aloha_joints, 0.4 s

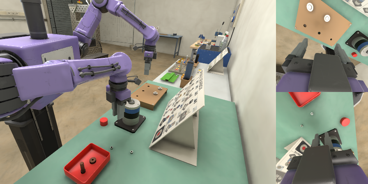R joints 109 38 76 116 73 98 -11, 421 -91 128, 0 1 -100, -83 56 0, 20. L joints 160 20 3 103 -4 -70 28, 491 309 198, 0 0 -100, 0 -100 0, 94. Torso joints 741. Base. Camera 562 -557 488, -12 88 -46, 98 17 7
[2.792, 0.345, 0.058, 1.791, -0.066, -1.222, 0.485, 1.00, 1.900, 0.671, 1.324, 2.018, 1.267, 1.709, -0.196, 0.21, 0.741, 0.000, 0.000, 0.000]

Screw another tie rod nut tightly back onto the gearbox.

[2.790, 0.346, 0.057, 1.789, -0.067, -1.222, 0.484, 1.00, 1.813, 0.875, 1.185, 2.118, 1.136, 1.573, -0.503, 0.24, 0.741, 0.000, 0.000, 0.000]
